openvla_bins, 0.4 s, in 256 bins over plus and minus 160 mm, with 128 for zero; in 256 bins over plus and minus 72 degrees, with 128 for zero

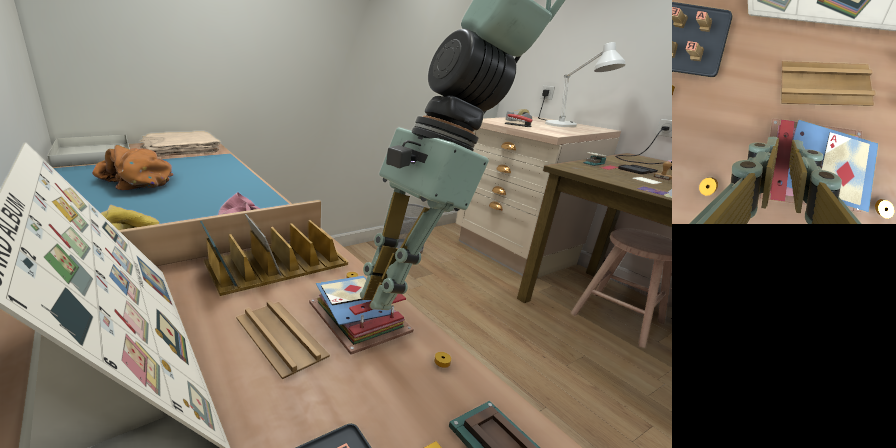R 67 103 602, -34 91 22, -48 -37 80, 16. Base. Camera 1218, 3 -92 -40

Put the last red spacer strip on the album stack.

128 128 128 128 129 128 20 128 128 128
